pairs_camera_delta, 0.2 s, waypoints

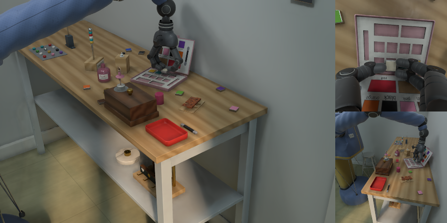R -10 -179 1724, -2 90 44, -83 -26 50, 20, tips 0 -22 159, 15 20 161, -15 20 160. Base. Camera 717, -3 -87 -49

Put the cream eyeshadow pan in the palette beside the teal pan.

position x=-1 y=+5 z=+3 grip=-14 thumb thumb_x=+0 thumb_y=+5 thumb_z=-3 index index_x=+0 index_y=-4 index_z=-2 middle middle_x=+0 middle_y=-3 middle_z=-2 | base forward=+0 left=+0 turn_left=+0.0
